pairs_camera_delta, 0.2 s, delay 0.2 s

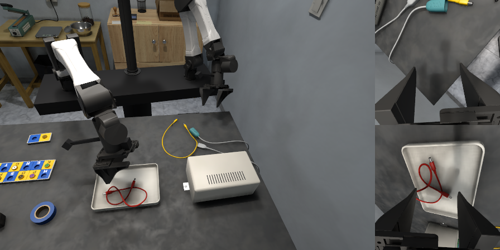R -242 152 640, 17 88 45, 5 -46 89, 70. L 105 -96 926, -4 98 21, -76 -16 63, 75. Camera 657, 8 -70 -71

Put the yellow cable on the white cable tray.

R: position x=+23 y=-64 z=+0 rotation rx=+2.4 ry=+5.5 rz=+1.4 | L: position x=+0 y=+0 z=+0
